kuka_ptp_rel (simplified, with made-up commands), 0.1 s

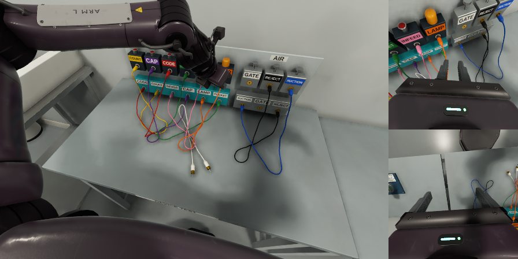R joints 12 146 5 111 -84 58 110, 344 -384 381, 0 0 -100, 0 100 0, 110. L joints 116 36 -106 104 -54 -6 -49, 597 46 244, 56 -31 -77, -49 -87 0, 23. Torso joints 738. Base. Head 14 52. Camera 128 17 582, 60 15 -79, 24 -97 0

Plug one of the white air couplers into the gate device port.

R: PTP_REL {A1 -0.05, A2 0.07, A3 -0.01, A4 -0.10, A5 -0.03, A6 0.06, A7 -0.09}
L: PTP_REL {A1 0.43, A2 2.43, A3 -0.98, A4 1.97, A5 1.92, A6 2.07, A7 -3.82}
